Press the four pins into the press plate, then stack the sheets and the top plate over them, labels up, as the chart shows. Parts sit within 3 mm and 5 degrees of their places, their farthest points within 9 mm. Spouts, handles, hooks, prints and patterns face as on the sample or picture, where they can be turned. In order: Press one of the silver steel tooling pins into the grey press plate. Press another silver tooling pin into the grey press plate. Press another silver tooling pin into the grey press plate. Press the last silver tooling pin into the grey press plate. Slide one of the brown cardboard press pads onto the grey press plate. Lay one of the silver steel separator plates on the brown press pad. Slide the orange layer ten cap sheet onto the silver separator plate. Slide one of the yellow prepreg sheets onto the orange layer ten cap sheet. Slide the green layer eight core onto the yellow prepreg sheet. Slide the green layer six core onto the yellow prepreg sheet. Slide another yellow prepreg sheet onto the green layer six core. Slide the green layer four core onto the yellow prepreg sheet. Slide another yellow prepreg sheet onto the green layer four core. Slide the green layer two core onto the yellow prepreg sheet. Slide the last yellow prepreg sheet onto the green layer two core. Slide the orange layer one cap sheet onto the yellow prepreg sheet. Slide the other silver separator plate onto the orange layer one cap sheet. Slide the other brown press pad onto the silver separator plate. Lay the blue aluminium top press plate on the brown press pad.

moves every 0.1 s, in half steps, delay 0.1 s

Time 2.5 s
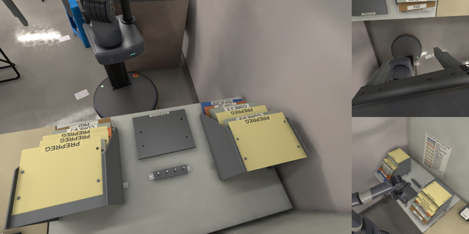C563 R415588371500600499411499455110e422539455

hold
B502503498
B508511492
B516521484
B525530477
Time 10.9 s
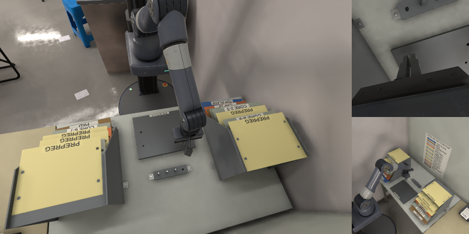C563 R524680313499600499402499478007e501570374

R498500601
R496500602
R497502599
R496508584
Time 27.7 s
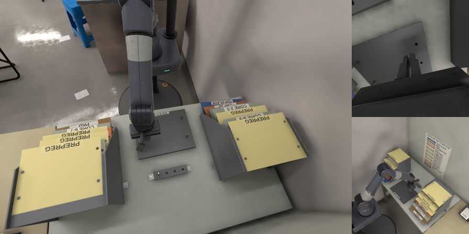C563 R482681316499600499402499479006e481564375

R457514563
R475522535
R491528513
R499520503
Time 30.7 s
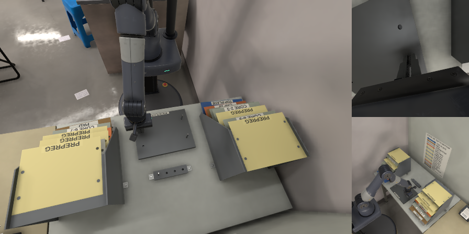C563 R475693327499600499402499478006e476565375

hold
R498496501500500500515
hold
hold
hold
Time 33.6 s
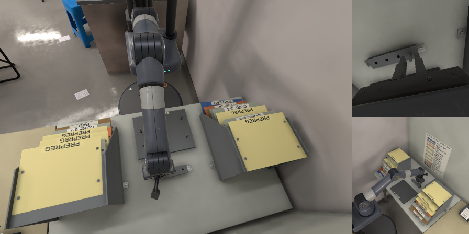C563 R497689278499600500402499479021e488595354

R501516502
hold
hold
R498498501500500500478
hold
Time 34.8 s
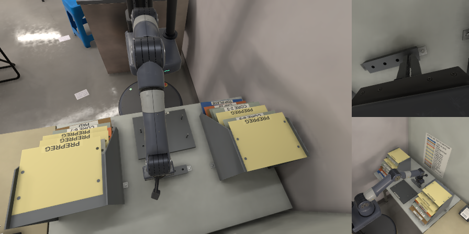C563 R498693277499600500402499479007e488598353

R499454503
R497442504
R492444511
R478460537
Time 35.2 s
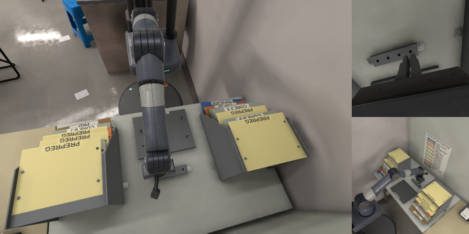C563 R497684278499600499402499479007e488593355

R462482563
R453496576
R453500581
R449502583
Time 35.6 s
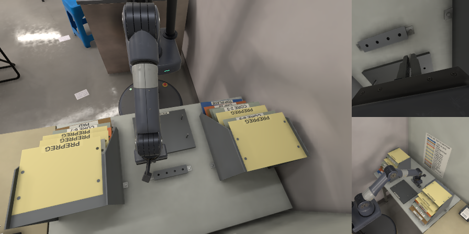C563 R489680291499600499402499479007e484579363

R451504582
R459512567
R471520550
R485524528
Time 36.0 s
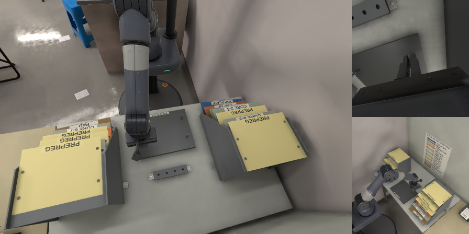C563 R480683307499600499402499479007e479569371

R494524510
R499516503
R500504500
hold
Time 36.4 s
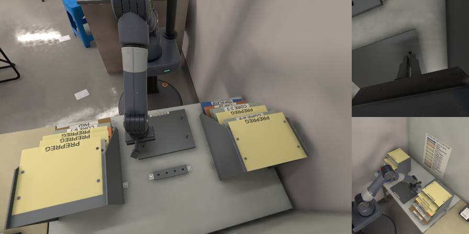C563 R479687310499600500402499479007e478569370

hold
R500508500
R500516500
R500520500
R499516503
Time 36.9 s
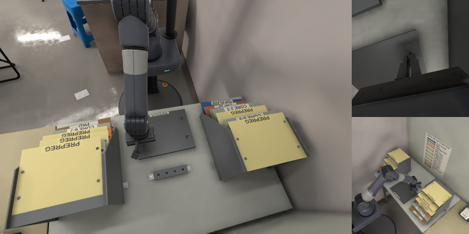C563 R479689309499600500402499479007e478571369

R499508503
hold
hold
R498508501
R498516501
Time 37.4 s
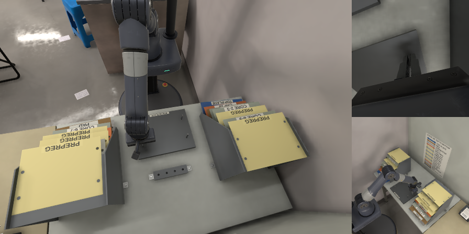C563 R479691309499600500402499478007e478572368

R498518501
R498520501
R498516501
hold
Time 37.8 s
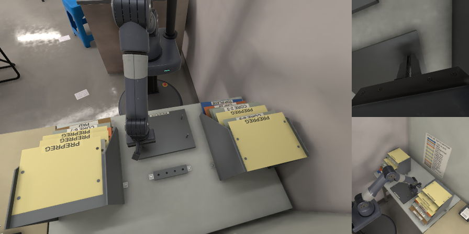C563 R479693309500600500402499478007e478573367

hold
R498516501
R498518501
hold
R498516501
R498508501
R498500501
R498498501
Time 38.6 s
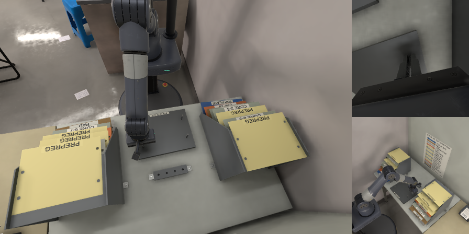C563 R479693309500600500402500478007e478573367

hold
hold
R498498501500500500510
R498498501500500500507
hold
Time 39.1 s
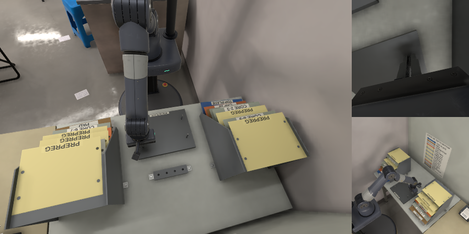C563 R479693309500600500402500478007e478573367

hold
R501488502
R501470502
R499450503
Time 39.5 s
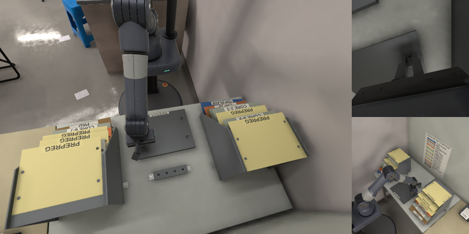C563 R479692309500600500402500479014e478572367

R499434503
R499432503
R500442500
R500462500
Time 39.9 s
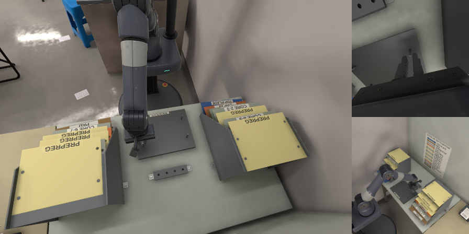C563 R479680309500600500402499479014e478566373

hold
hold
R499500503
hold
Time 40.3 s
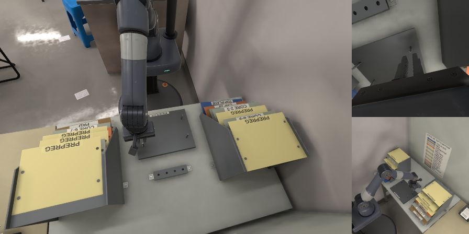C563 R479675309500600500402499479014e478564375

B497500500
B487500500
B474500500
R498496505 B461500500
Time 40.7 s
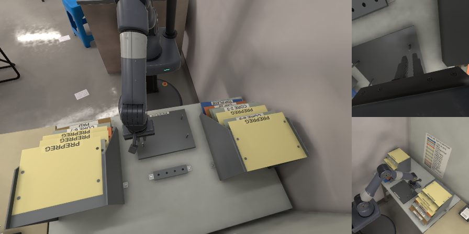C563 R478675312499600500402499478014e478564378

B451500501
B443500501
B440500500
B439500500
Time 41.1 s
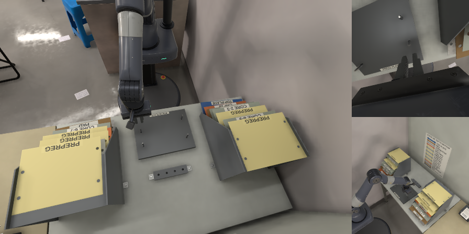C563 R473675335499600500402499478014e473564398

B443500501
B448500501
B457500500
B468500500
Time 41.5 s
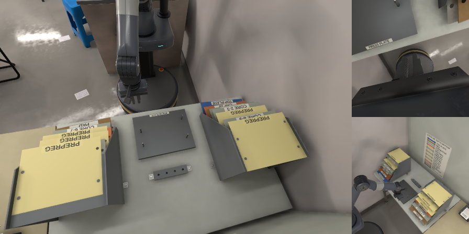C563 R468675359500600500402499478014e468564422

B482500500
hold
hold
R482506495493510504500 B500500500
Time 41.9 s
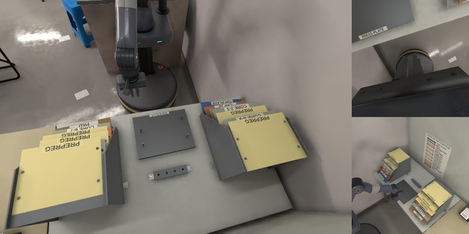C563 R466675365500600500402499478014e466564431

R462510496484522508500
R454512496481526507500
R454514491480526505500
R451514491478528504500
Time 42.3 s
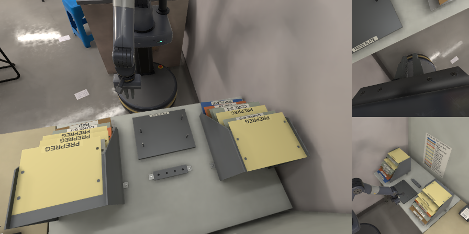C563 R459677364494599489400494494014e464563432

R452512492476528505500
R455512491477526502500
R454512489476526501500
R454512489474526497500
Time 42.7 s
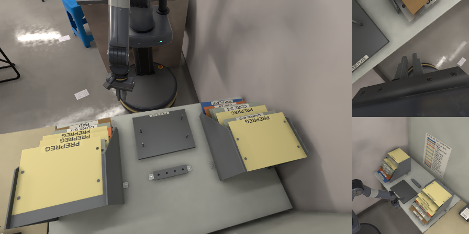C563 R449681362488596474402492516014e461562433

R457510490473524495500
R457510490475524494500
R459510489476522492500
R463508487475522490500
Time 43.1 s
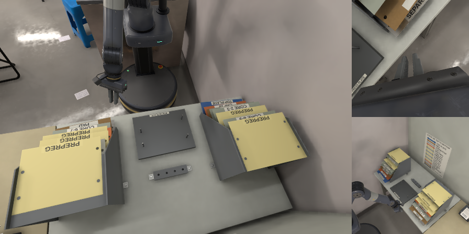C563 R439683359486590458406501535014e456563433

R464508486474522488500
R464508486476520487500
R462506485475520485500
R466504485474518484500
